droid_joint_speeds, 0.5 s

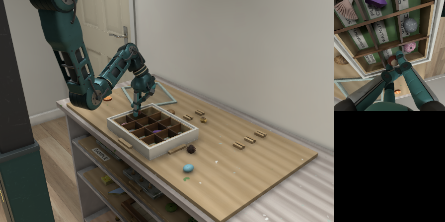R joints -24 7 108 -30 -100 -121, 407 106 91, -10 10 -99, -71 69 14, 40, tips 0 34 136, 24 14 164, -20 12 163. Torso joints 792. Base. Camera -257 -938 694, 54 71 -45, 79 -61 -1

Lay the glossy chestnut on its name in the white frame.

[0.00, -0.04, -0.22, 0.01, 0.23, 0.13, 0.77, 0.000, -0.002, 0.001, 0.000, 0.000, 0.000, 0.000, 0.000, 0.000, 0.000, 0.000, 0.000, 0.000]
